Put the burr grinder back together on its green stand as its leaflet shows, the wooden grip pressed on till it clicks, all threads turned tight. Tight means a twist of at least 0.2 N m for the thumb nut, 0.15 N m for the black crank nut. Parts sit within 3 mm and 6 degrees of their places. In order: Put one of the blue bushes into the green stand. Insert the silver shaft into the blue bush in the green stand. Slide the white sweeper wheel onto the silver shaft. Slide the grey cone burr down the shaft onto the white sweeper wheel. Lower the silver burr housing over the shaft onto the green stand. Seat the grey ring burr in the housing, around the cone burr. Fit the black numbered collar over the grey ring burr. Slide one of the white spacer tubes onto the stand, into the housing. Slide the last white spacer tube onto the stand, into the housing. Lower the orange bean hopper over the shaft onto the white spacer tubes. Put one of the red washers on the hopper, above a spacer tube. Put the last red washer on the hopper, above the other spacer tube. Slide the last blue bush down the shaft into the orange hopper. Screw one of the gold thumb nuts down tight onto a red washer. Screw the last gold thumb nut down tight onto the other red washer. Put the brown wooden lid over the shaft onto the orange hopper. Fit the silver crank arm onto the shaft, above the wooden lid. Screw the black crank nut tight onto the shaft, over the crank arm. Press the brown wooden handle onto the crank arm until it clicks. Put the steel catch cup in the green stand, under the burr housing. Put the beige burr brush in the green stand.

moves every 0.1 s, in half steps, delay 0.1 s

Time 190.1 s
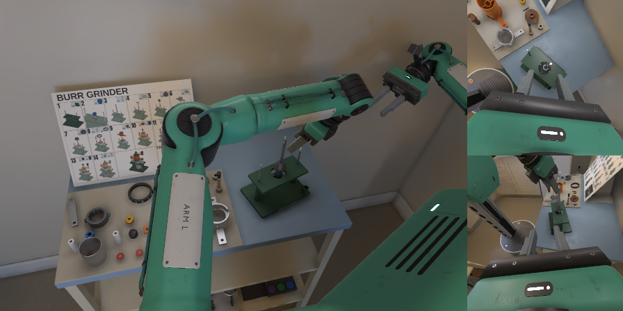C545 R607631434425547454447497585036e669617369 L548644412460589522545499589047e489593356

L404502457499476498500e423466481
L397548456499474498500e418486483
L401570456499474498500e419506487
L406578456498474496500e422526492
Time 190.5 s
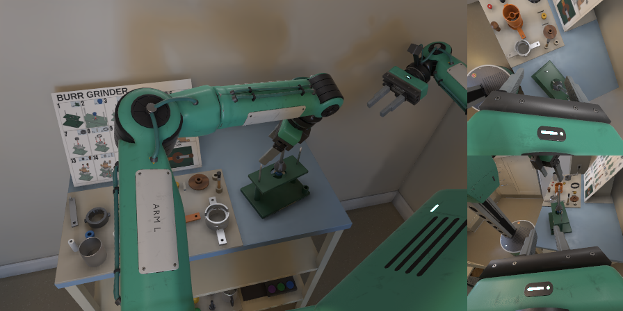C545 R607631434425547454447497585036e669617369 L528646403458589515529498596087e473582351

L410578456498476496500e424534491
L409580458499478498500
L412582459497478499500
L424590465499480498500
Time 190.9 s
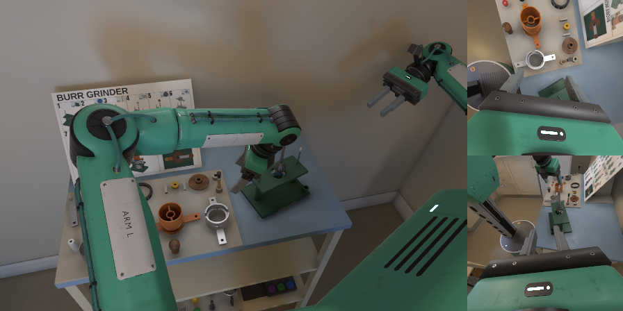C545 R607631434425547454447497585036e669617369 L509664394458590507512498599087e455588348

L443600471499484498500
L463594481500490500500
L482574491
L494546496
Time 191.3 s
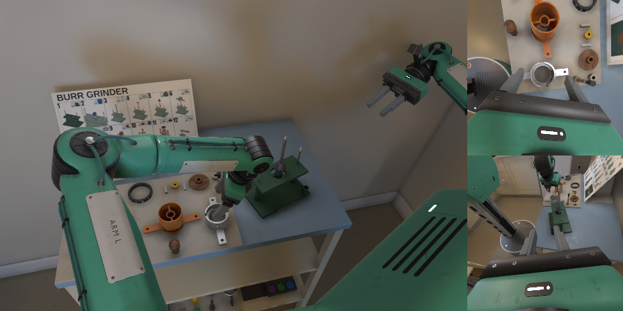C545 R607631434425547454447497585036e669617369 L498684389458591502501498600087e445600347

hold
L498500496
hold
L499498498
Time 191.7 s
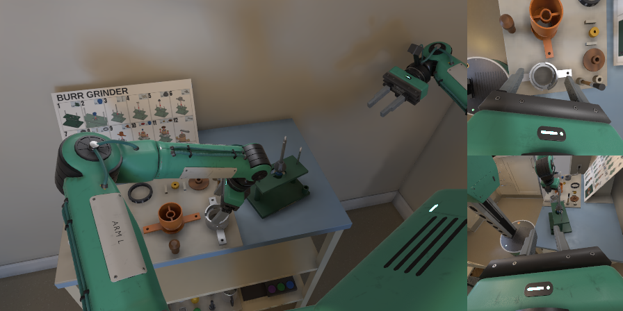C545 R607631434425547454447497585036e669617368 L498688389458591502501498600087e445603347

hold
hold
L500500500
hold
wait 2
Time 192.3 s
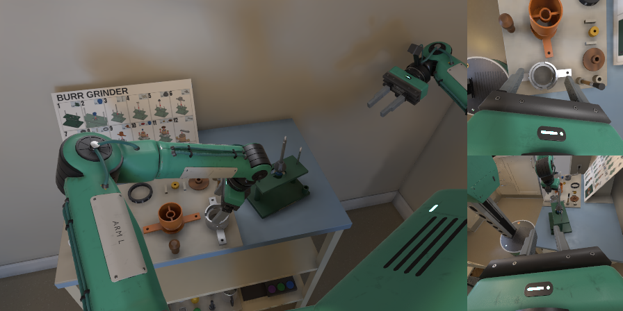C545 R607631434425547454447497585036e669617369 L498689389458591502501498600087e445604348

L498522496499500498500
L500546496
L499548498
L500536500
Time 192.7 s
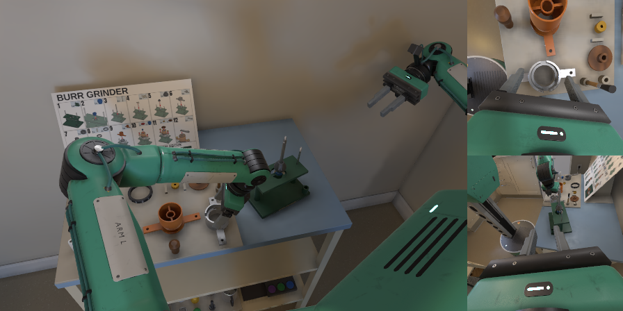C545 R607631434425547454447497585036e669617369 L498695389458591502501499600087e445607348

L499518498
L498504496
hold
L499498498500502500460
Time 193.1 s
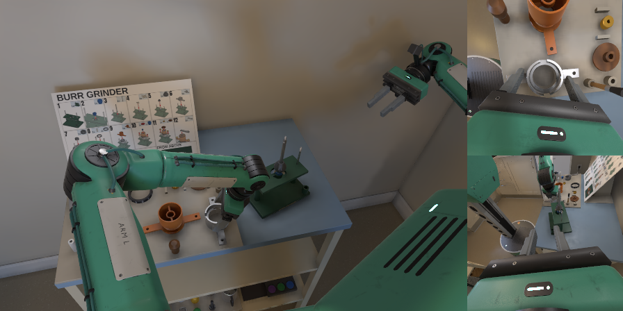C545 R607631434425547454447497585036e669617369 L498699389458591502501499600087e446610349

L499498498500500500460
L499498498500500500460
L499498498500500500490
L499498498500500500490
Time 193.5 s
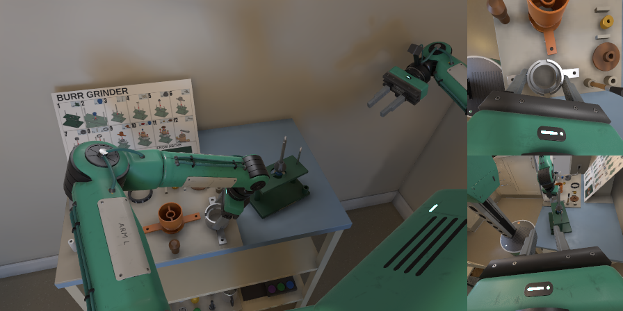C545 R607631434425547454447497585036e669617369 L498699389458591502502499600072e446610349

L499498498500500500490
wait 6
L498498496
hold
hold
L498478496
L498452496
L502420499500502500500
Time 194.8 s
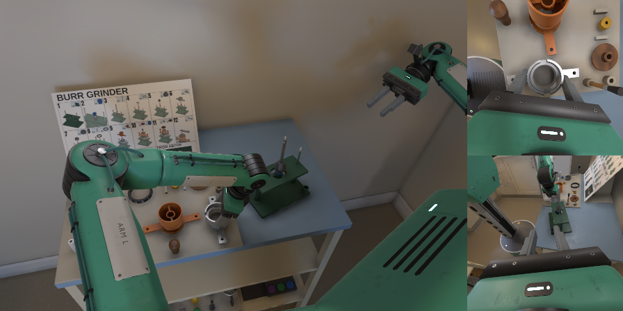C545 R607631434425547454447498585036e669617369 L498696389458591502502499600072e446609349

L505396502500506500500e499446489
L516382510500514500500e508434489
L529380517500524500500e519438493
L541386524501534502500e527444495
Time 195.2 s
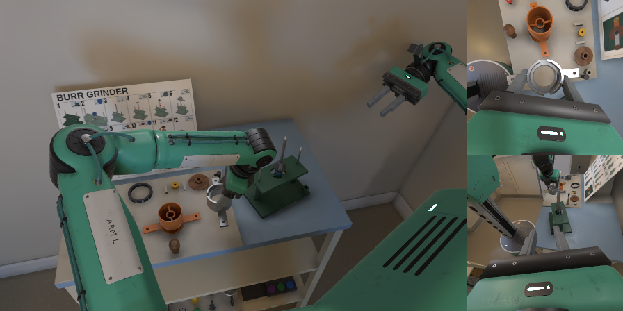C545 R607631434425547454447497585036e669617368 L501673391459591505510499600072e445598346

L551390530501542502500e535446498
L564396537500550500500e541454502
L573404542500556500500e545462504
L577412546503562501500e548470507
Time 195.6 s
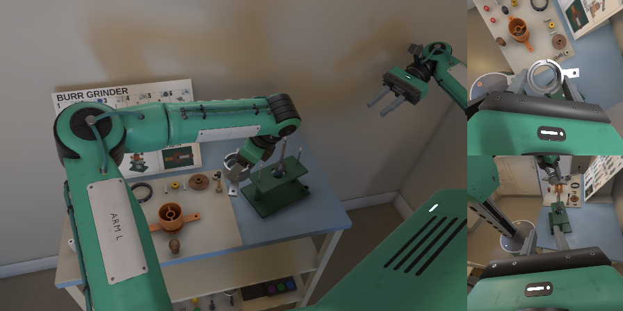C545 R607631434425547454447497585036e669617369 L513650399462591518543499590072e452585345

L581416549503566501500e548474507
L586416551502568499500e549480509
L587424548502566499500e550488510
L582462546502564499500e544506516
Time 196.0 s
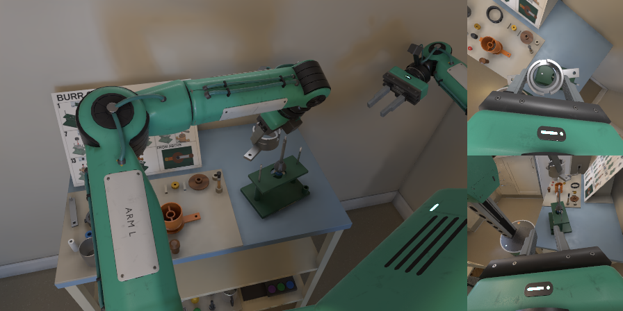C545 R607631434425547454447497585036e669617369 L532632410475590535581499559072e462579347

L572506540502556499500
L541546524502534499500
L513572509
L499580498500502500500
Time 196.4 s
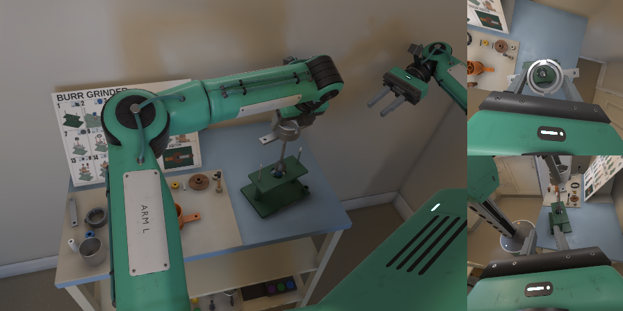C545 R607631434425547454447498585036e669617369 L544636418488590542596499529072e469582350

L496574496e502534513
L498564496
L498550496
L498526496
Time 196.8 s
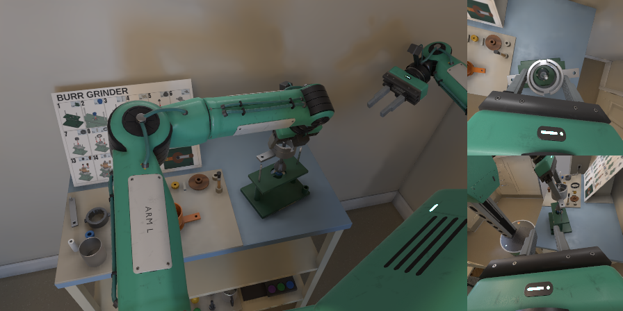C545 R607631434425547454447497585036e669617368 L544652418488590542596500529072e468590353

hold
L498496496
hold
hold
L498502496
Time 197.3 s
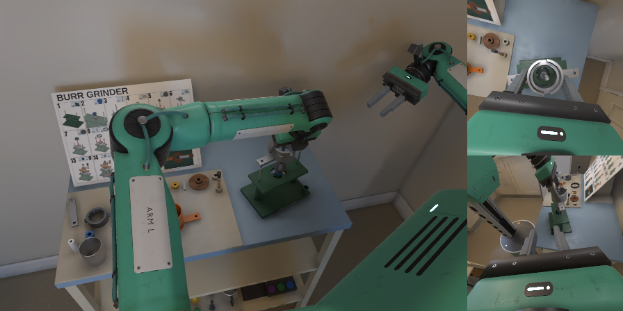C545 R607631434425547454447497585036e669617368 L544654418488590541596500529072e468592354

L498506496502502499500
L496506497
L497506499
L499508498
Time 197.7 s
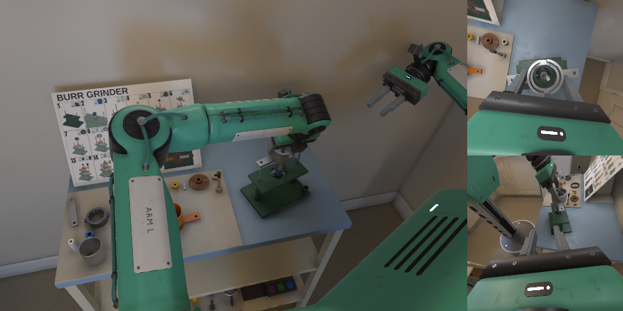C545 R607631434425547454447498585036e669617368 L544656418488590542596499528072e468593354

L500508496
L498506496
L498506496
hold
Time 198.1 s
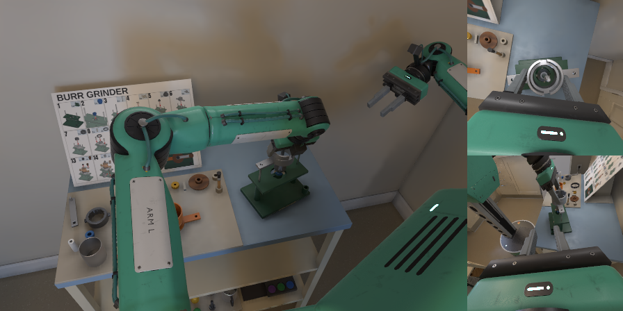C545 R607631434425547454447497585036e669617369 L544658418489590542596499528072e468594354

hold
hold
L499522498
L499548498
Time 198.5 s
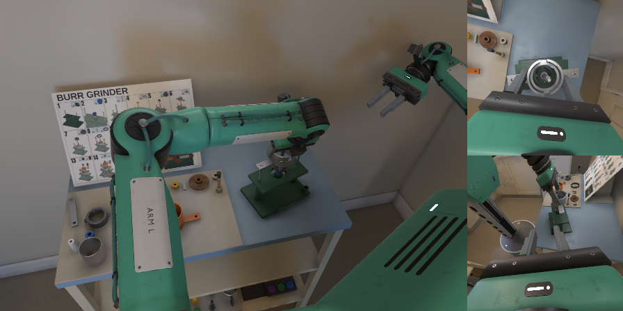C545 R607631434425547454447497585036e669617368 L544659418488590542596499528072e468594354

L496562497e507532510
L498558496e509530509
L498542496e508524507
L498524496
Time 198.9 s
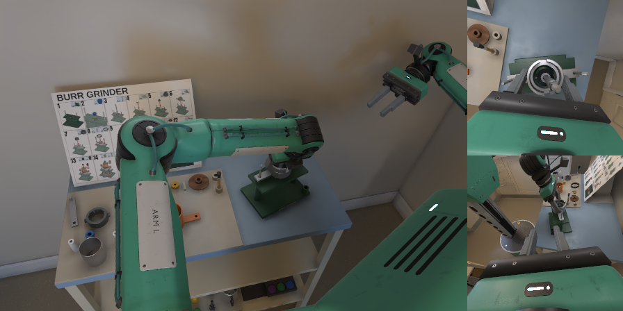C545 R607631434425547454447498585036e669617369 L544673418488590542596499528072e468600356

L498508496
L498500496
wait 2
L499498498500500500510
hold
